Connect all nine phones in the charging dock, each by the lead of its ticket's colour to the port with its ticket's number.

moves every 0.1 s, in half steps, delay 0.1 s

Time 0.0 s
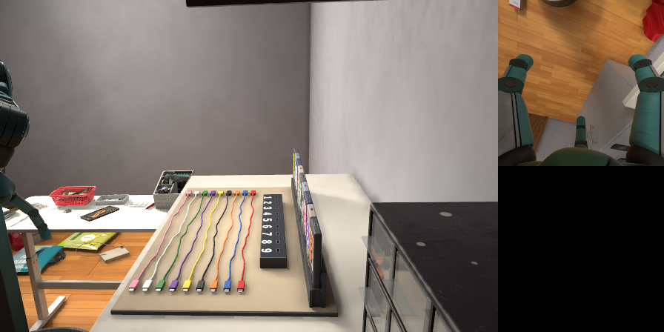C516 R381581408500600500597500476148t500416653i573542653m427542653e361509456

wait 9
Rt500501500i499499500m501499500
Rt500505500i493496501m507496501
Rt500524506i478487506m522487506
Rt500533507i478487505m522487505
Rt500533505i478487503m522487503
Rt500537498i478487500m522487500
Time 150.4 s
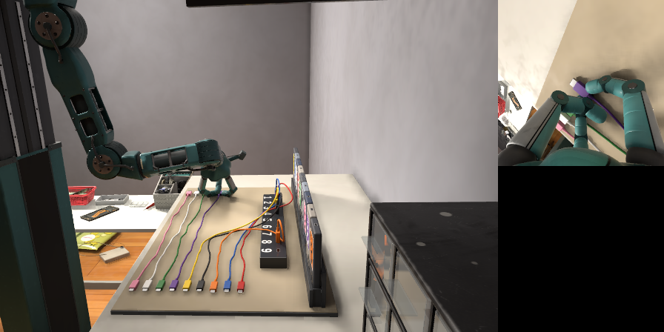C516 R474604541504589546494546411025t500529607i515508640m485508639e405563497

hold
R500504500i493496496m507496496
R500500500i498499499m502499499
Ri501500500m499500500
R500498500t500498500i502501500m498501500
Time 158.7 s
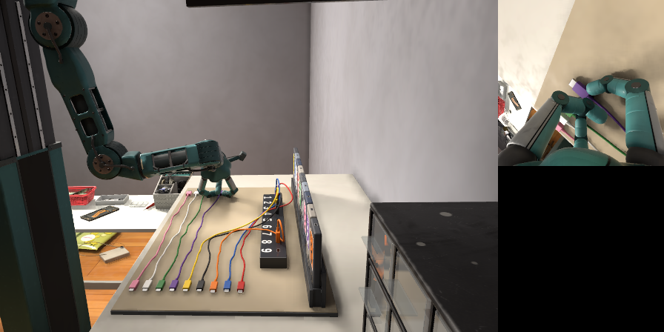C516 R474605541503589545494546411025t500528609i516509636m485509636e405563497

hold
R501474484
R501446467499500496500
R507426449499500478500
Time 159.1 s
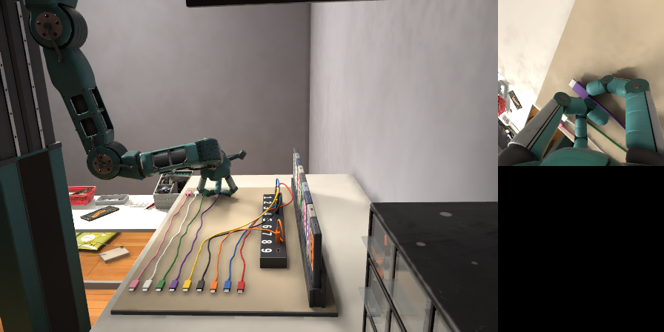C516 R474601538504589545494545411026t500530607i516509636m485509636e405563497

R510426441499500459500
R511432438498500445500
R514444442498500441500
R515456448497500439500
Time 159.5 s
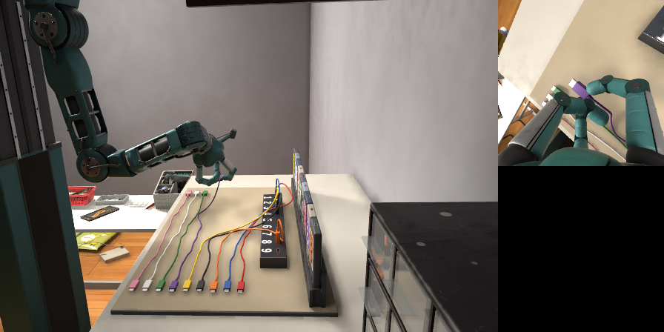C516 R476588528525586544505545411027t500530607i516509636m485509636e399564495

R518464449497500439500
R518470451497500439500
R520474451498500441500
R520476451496500442500
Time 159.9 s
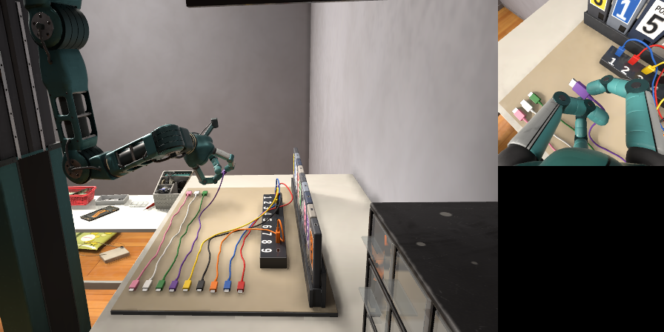C516 R481579516563566542524535410027t500530607i516509636m485509636e389565495

R520478451495498440500
R520482453489496441500
R521484455483494442500
R523486454478494443500
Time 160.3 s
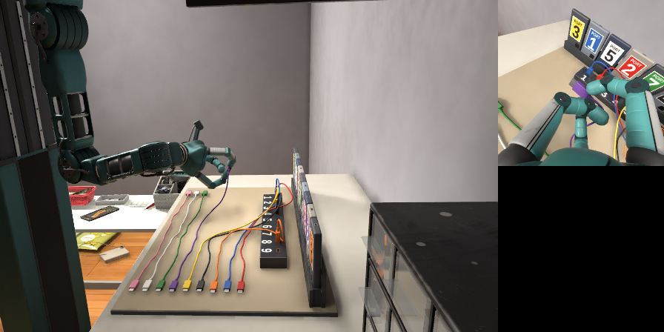C516 R485574506583537541537517409027t500530607i516509636m485509636e386565496

R523488454476494446500
R524492452470496447500
R525492454467498450500
R527494453463502453500
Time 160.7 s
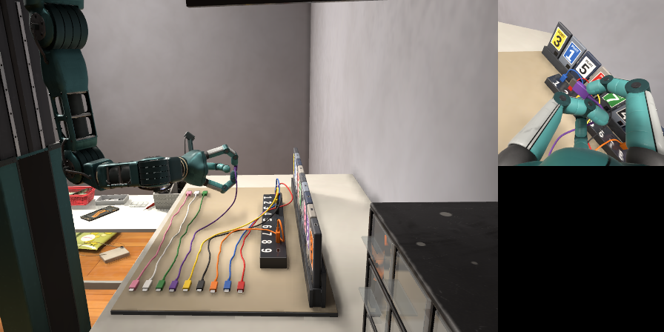C516 R490571496591511540541484410027t500530607i516509636m485509636e389565494

R529496453460506456500
R530498450455508463500
R532500448451512474500
R533504446446516489500
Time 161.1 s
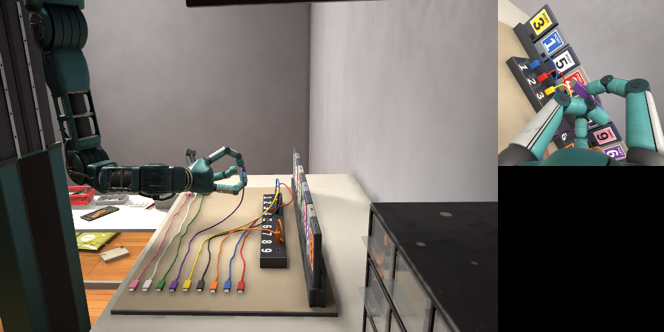C516 R496570486593496536529448419026t500530607i516509636m485509636e393565491

R533506446443518500500
R532508450443518510500
R530512457444516514500
R528516461445516518500
